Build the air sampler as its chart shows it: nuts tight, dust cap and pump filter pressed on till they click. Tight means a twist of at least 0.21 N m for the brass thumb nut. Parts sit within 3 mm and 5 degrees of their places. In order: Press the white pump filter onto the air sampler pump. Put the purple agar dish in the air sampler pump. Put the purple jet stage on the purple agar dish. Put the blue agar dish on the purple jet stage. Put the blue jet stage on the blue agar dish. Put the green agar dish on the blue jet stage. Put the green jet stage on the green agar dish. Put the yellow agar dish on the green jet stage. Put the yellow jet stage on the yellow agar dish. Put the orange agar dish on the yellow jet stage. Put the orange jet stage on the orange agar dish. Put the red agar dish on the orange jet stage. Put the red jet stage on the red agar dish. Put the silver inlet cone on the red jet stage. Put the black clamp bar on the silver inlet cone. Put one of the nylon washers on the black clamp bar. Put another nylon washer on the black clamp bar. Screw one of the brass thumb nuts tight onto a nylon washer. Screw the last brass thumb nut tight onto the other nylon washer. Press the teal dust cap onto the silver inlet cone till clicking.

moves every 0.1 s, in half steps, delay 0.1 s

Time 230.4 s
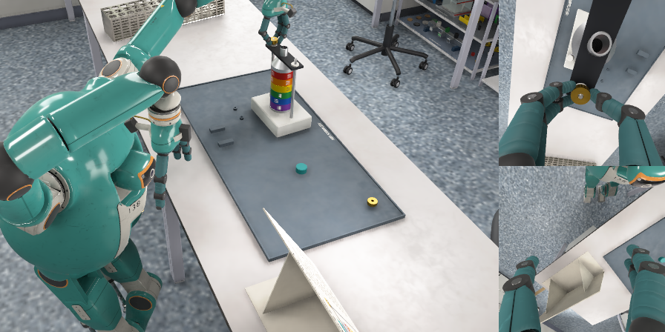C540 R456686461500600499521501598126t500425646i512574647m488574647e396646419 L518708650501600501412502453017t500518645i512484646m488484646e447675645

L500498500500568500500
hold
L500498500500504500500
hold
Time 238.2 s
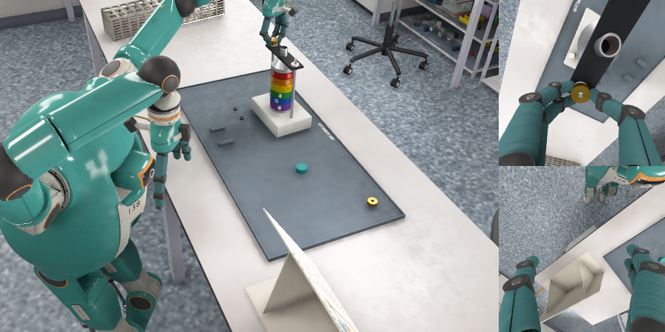C540 R456686461500600499521501598126t500425646i512574647m488574647e396646419 L518709650501600501435502424017t500518645i512482646m488485646e446675645

Lt500483493i500514495m500511496
Lt500494498i500505499m500504499
L505496497t500501500i500499500m500499500
L505492497t500502500i500498500m500498500
L505482497t500503500i500497500m500497500
L501470494498500501500t500503499i500495500m500497499
L494462487498492501500t500510500i500491501m500488500
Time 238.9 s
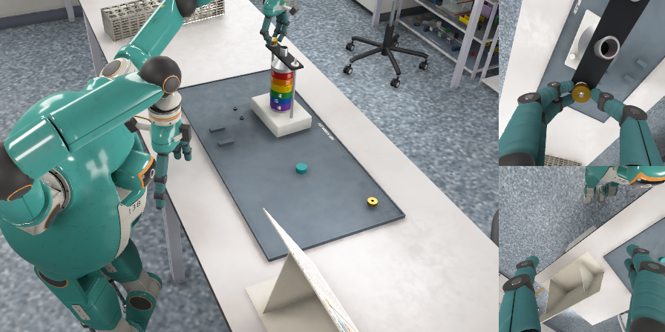C540 R456686461500600499521501598126t500425646i512574647m488574647e396646419 L519706650501600501434502425024t500522645i512479646m488481646e448674644

L488460477500484500500t500509500i500492500m500488500e500480493
L485468465500480500500m500491500
L483480454500476500500i500497500m500496500
L481502443501472502500
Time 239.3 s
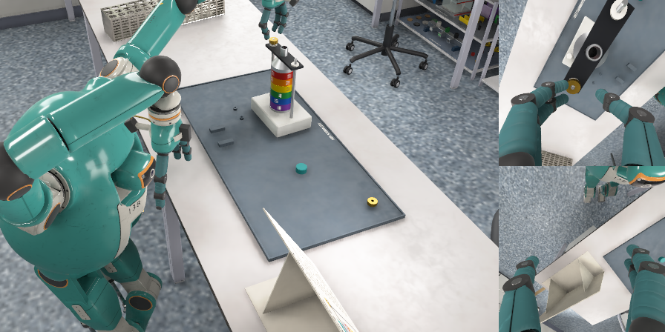C540 R456686461500600499521501598126t500425646i512574647m488574647e396646419 L516698644501600500444501417042t500530645i512471646m488471646e446671643

L479522436501470502500
L479536428498468501500
L483546423498466501500
L489552422498468501500
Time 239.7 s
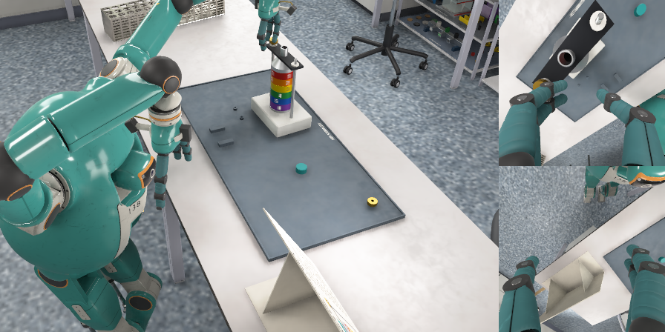C540 R456686461500600499521501598126t500425646i512574647m488574647e396646419 L511704629501600501465501406043t500531645i512471647m488470646e443674646

L494556423498470501500
L497556427498472501500
L498552433498474501500
L499538449500480500500
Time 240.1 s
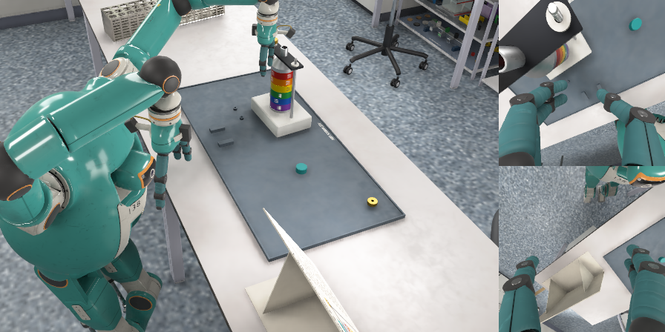C540 R456686461500600499521501598126t500425646i512574647m488574647e396646419 L510716612500600501486501401043t500531645i512471647m488470646e445674645

L499524468500488500500
L499512484497494499500
hold
hold
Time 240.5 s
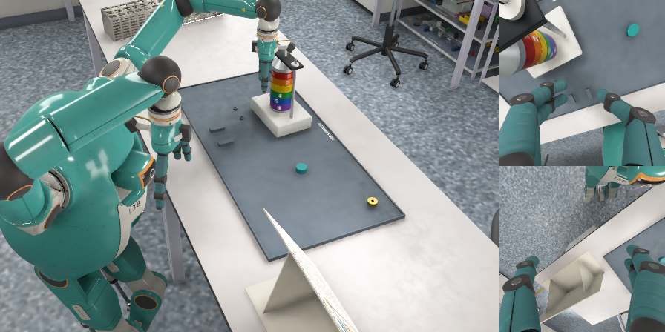C540 R456686461500600499521501598126t500425646i512574647m488574647e396646419 L510721606500600500495500400043t500531645i512471647m488470646e447675645

hold
B500499499
B504496491
B510490476
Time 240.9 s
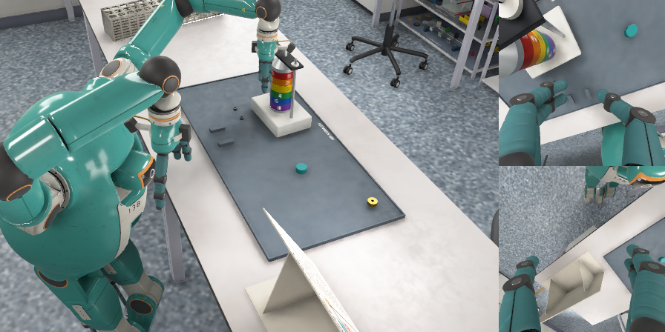C540 R455686460500600499522501598126t500425646i512574647m488574647e396646418 L511721605500600499494499400043t500531645i512471647m488470646e448675644

B516483459
B521477446
B524473437
B525472433
